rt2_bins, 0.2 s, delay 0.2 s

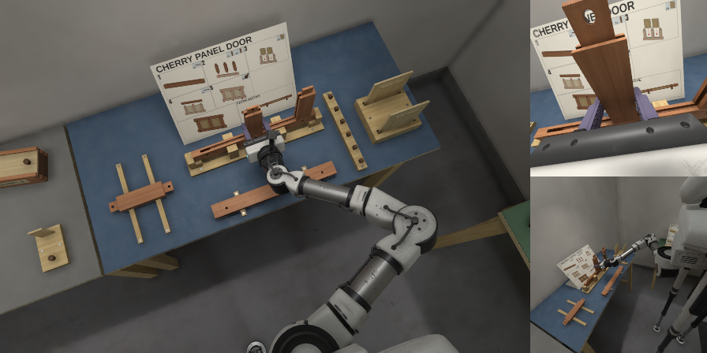R 847 -108 158, 94 1 -34, 1 -100 0, 50. Base. Camera 390 23 1228, 26 -10 -96, -35 -94 0

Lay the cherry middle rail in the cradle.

0 128 128 128 128 128 128 107 128 128 128
